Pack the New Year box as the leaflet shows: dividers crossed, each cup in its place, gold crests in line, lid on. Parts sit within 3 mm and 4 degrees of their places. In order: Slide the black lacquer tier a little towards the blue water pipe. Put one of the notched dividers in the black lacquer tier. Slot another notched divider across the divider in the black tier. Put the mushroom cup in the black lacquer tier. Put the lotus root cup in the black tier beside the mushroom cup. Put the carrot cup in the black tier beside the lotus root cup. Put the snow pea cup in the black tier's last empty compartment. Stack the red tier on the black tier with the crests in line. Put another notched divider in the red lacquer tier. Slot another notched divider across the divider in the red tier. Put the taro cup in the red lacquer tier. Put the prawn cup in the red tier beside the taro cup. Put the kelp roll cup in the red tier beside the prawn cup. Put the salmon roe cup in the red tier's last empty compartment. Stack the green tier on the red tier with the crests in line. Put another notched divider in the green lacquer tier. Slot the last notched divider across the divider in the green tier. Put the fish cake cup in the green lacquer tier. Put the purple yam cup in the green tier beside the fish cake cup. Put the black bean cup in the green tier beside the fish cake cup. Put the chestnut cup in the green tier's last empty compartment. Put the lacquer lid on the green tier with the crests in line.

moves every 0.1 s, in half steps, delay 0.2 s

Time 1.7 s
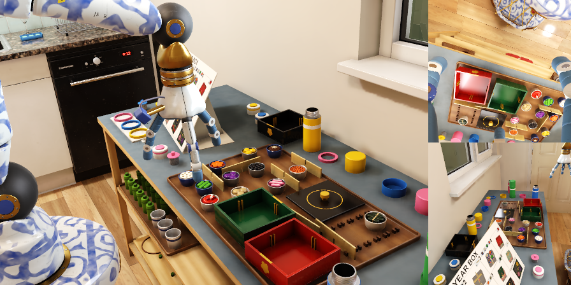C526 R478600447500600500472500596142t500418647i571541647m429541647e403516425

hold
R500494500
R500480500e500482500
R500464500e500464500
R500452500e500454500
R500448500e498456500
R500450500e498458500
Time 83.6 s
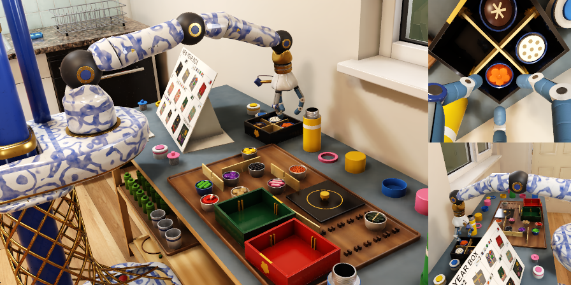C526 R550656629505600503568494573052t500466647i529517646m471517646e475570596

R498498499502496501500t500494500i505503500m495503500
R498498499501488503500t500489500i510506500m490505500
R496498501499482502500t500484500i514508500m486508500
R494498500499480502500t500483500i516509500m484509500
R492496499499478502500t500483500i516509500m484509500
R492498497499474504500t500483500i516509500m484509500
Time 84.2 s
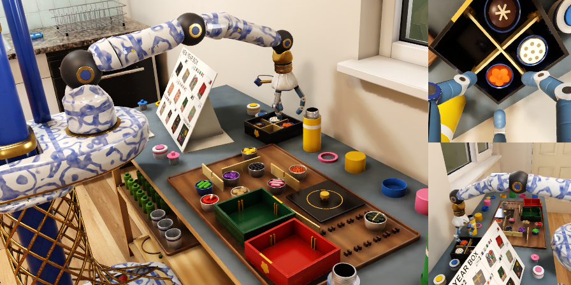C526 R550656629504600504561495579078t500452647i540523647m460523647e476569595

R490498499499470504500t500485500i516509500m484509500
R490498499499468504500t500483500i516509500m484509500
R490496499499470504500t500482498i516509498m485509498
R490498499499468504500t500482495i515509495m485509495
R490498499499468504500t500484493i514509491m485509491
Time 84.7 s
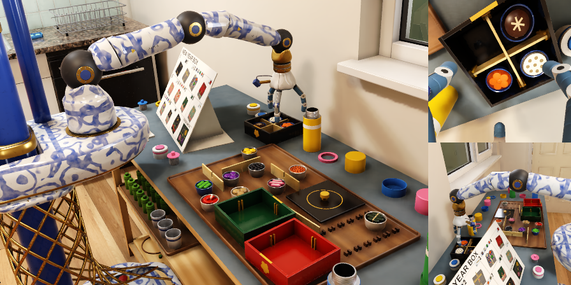C526 R547655628500600503539497592136t500425647i566538647m434538647e476569594

R490496499497468503500t500483489i515509488m484509488
R492498499497468503500t500485489i513507490m487507490
R492498499497468503500
R490498499499468504500t500497497
R490498499497468503500m499501499
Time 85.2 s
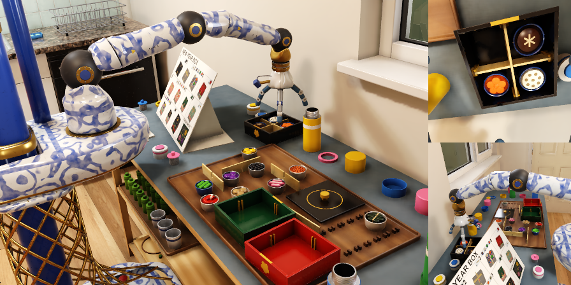C526 R544654628496600501508500600142t500397633i588551634m412551634e476569594

R490500499497468501500
R491502501497470501500
R492500499497468503500
R492502499497468503500
R489504500497468503500
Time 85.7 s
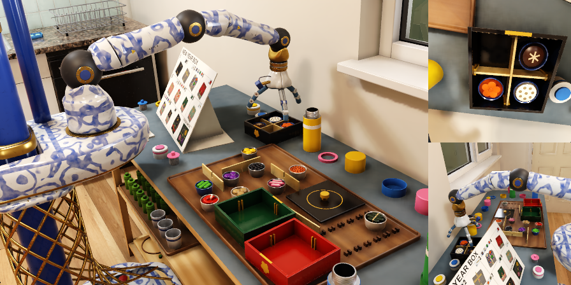C526 R542654628495600498482501598142t500397632i590551633m411552633e476568595

R490504499496468501500
R492506499496468501500
R491506501497468501500
R489508500497470501500
R490508499496472501500
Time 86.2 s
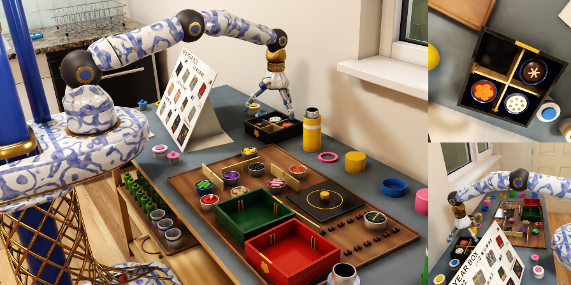C526 R540656628495600493451504587142t500397632i590551633m411552633e475567596

R492510499496474501500
R494510500497476501500
R494508500498480499500
R496506501498484499500
R497506501498488499500
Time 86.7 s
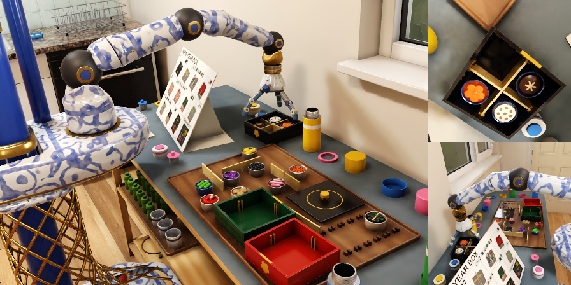C526 R538658627496599489433505574142t500397632i590551633m411552633e474566596

R498506499500490500500
R498502499500494500500
hold
hold
hold
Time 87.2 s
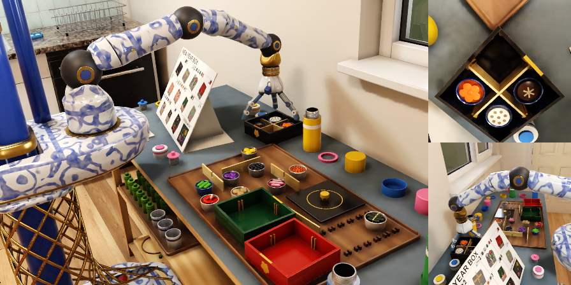C526 R537659627498599488427506568142t500397632i590551633m411552633e474566597

R501514498
R501526498
R500528500
R500522500
R500520500
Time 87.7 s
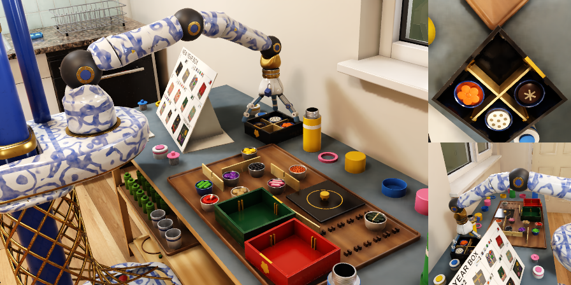C526 R537663627497599488427506568142t500397632i590551633m411552633e475568597

R500516500
R500508500
hold
R499500497
R499500496
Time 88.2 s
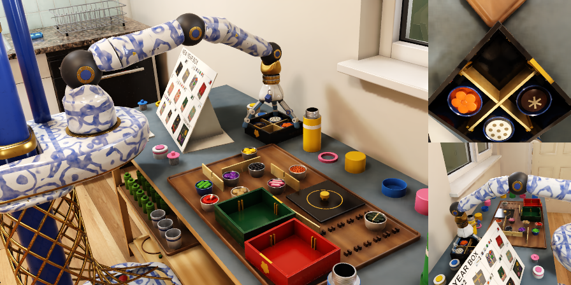C526 R537667627498599488427506568142t500397632i590551633m411552633e475571597

R500500494
R502500494
hold
hold
hold
